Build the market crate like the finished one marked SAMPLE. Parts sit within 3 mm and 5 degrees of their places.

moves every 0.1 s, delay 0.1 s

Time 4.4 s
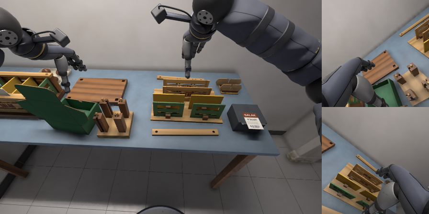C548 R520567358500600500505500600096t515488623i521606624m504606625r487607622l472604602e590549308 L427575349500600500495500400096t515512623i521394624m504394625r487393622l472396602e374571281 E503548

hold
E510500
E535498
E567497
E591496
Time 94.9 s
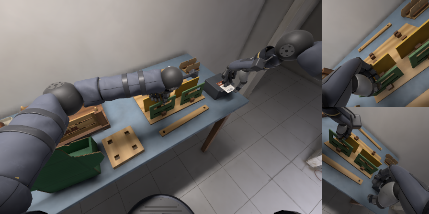C551 R568600355505600493445509583028t515525625i521568625m504568625r488569622l473571610e628558276 L501623359504600493544492410002t516462625i521444624m504446622r488435622l472433609e432574316 E500552

R499500501 L499457500500501500500t499490497i500503500m501504498e498475505
R493500506 L496447502500506500500m501504499e492458506
R485500514 L490440505500511500500e484456503
R474502524500499500500 L483440509500518500500e475465498
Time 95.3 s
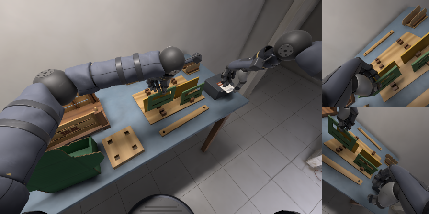C551 R566600357505600493444509583028t515525625i521568625m504568625r488569622l473571610e626558280 L499603360504600493538492408002t516462625i522444625m505446622r488435622l472433609e428559318 E500552

R466504532e487503521 L477444512499524500500e469472494
R461509536e468506540 L473452514499529500500e466478491
R459514539e462509541 L472458514500532500500
R462527536500499500500 L471465514500532500500e470495489
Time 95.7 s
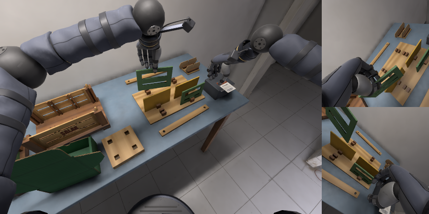C551 R552603371504600492444509582028t515525625i521568625m504568625r488569622l473571610e612561296 L490580364500600491501491400002t516462625i522444625m505446623r488435622l472433609e414549315 E500552

R468536530 L471471513500531500500e477501491
R480541519 L474477512500529500500e483500493
R491541508 L478482511500526500500e486498493
R499533502501500500500 L484487508500520500500
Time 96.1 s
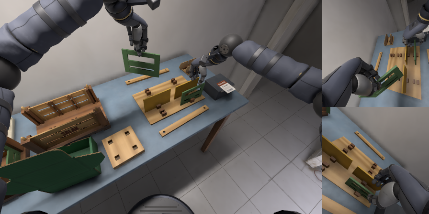C551 R540619382505600492443509582028t515525625i521568625m504568625r488569622l473571610e602568304 L478569370497600492458491410002t516462625i522444625m505446623r488435622l472433609e407549311 E500552

R501521500 L490491505501513501500
R500510500 L495496502501506501500
L498499500
hold
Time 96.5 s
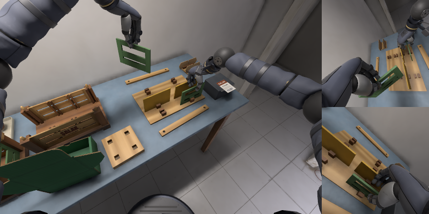C551 R540626382505600493443509582028t515525625i521568625m504568625r488569622l473571610e601570304 L474565372495600493444491418002t516462625i522444625m505446623r488435622l472433609e405548311 E500552

hold
hold
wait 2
L500501500
hold
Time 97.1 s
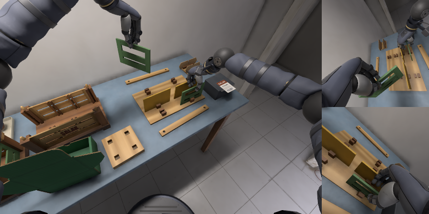C551 R540626382505600493443508582028t515525625i521568625m504568625r488569622l473571610e601570304 L474565372495600493444491418002t516462625i522444625m505446623r488435622l472433609e405548311 E500552

hold
hold
Rt500505500i501497500m499497500r500496500l500496500
hold
Rt500505500m499496499
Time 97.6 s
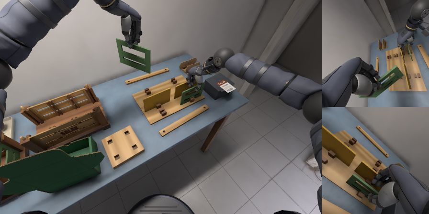C551 R540626382505600493443508582022t515529625i522566625m504565625r488566622l473568610e601570304 L474565372495600493444491418002t516462625i522444625m505446623r488435622l472433609e405548311 E500552

Rt500506500i500498500m500496499
Rt500506500i500498500m500496499
Rt501506499i500497500m500497499
Rt501506499i500497500m500497499
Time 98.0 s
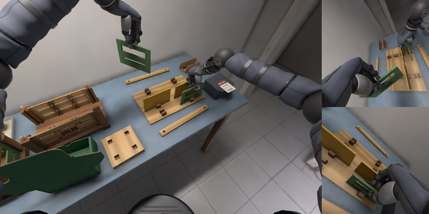C551 R540626382505600493443508582012t516535625i522563625m503561624r488565622l473568610e601570304 L474565372495600493444491418002t516462625i522444625m505446623r488435622l472433609e405548311 E500552

Ri500497500m501497500
Ri500496499m501497500
Ri500496499m500497499
Ri500496499m500496499
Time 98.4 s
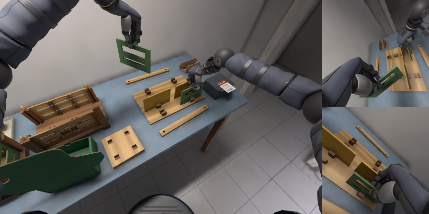C551 R540626382505600493443508582004t516539624i522559625m504558623r488565622l473568610e601570304 L474565372495600493444491418002t516462625i522444625m505446623r488435622l472433609e405548311 E500552

Rt499502500i499496499m500496499
R500498499t499504499i499496499m500496499
R500489500t499507499m500496498
R500478500t499508498m500495497
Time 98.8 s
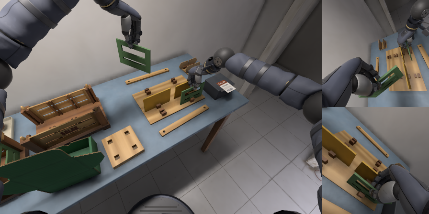C551 R540624382505600493443509582003t516538625i521557624m504555623r488565622l473568610e601570304 L474565372495600493444491418002t516462625i522444625m505446623r488435622l472433609e405548311 E500552

R500466500t499509497
R499457499500499500500t498506498m501495497
R495447497500495500500t498504499e500475504
R489441493500490500500e497471506
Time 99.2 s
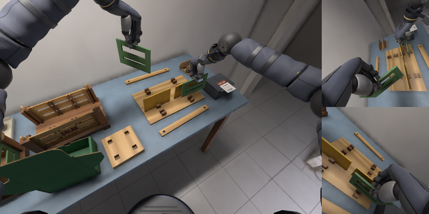C551 R539606382505600493440508580002t515538625i521557624m504554622r488565622l473568610e602562305 L474565372495600493444491418002t516462625i522444625m505446623r488435622l472433609e405548311 E500552

R482441489500484500500
R476444486500479500500t497501499m500497499
R474450484500477500500t496499499m500497500
R475459484499477500500t496498499
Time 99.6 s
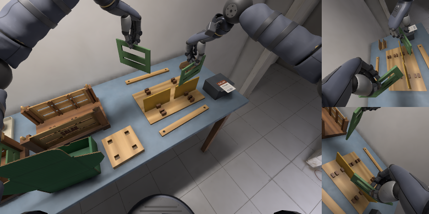C551 R530582376506600496420508560004t513536625i521555624m505553622r488565622l473568610e598552308 L474565372495600493444491418002t516462625i522444625m505446623r488435622l472433609e405548311 E500552

R481472488499482499500t497501499m500497499
R487483492500488500500t499507498m500496498
R494492496t500510498i500499500m500495497
R498497499500499500500
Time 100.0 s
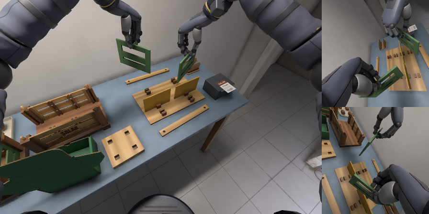C551 R524573372508600497410508543003t512535625i521555624m504552622r488565622l473568610e593549311 L474565372495600493444491418002t516462625i522444625m505446623r488435622l472433609e405548311 E500552

Rt500506499
R500500500t501509498
hold
Rt502510497 B502500507
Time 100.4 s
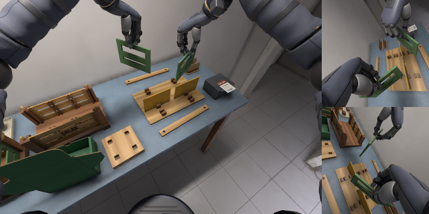C551 R523573372508600496410509543002t512536625i521555624m504552622r488565622l473568610e593549311 L474565372495600493444491418002t516462625i522444625m505446623r488435622l472433609e405548311 E500552

B504500520
L499500500 B507500536
R496501501500499500500 B510500549
L496500500 B512501559
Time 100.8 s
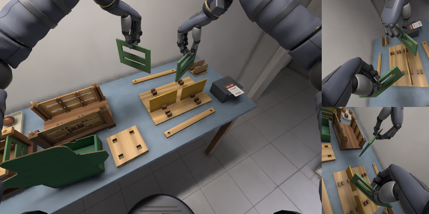C551 R523573372507600497410508543002t513536625i521556624m504552622r488565622l473567610e592549311 L474565372494600493444491418002t516462625i522444625m505446623r488435622l472433609e405548311 E500552

L497500500 B514501566
R499499500 B515501570
B515501572
B515501572
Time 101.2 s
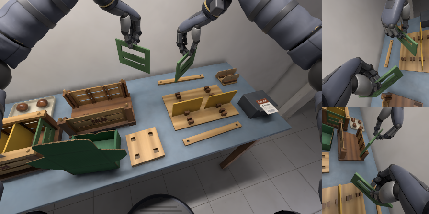C551 R523573372507600497410508542002t513536625i521556624m504552622r488565622l473568610e592549311 L473565372495600493444491418002t516462625i522444625m505446623r488435622l472433609e405548310 E500552

L499500499 B514501567
B512501560
B510501550
R502499498 L502498499500500500500 B508501539
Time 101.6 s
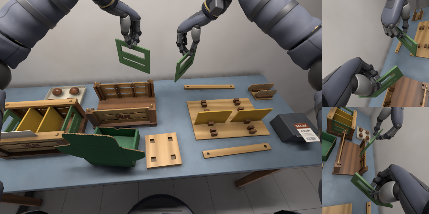C551 R523573372508600496410509542002t513536625i521556624m504552622r488565622l473568610e593549311 L473565372495600493444491418002t516462625i522444625m505446623r488435622l472433609e405548310 E500552

B506500525
L503499499 B502500511
R503500499 L503500499
hold
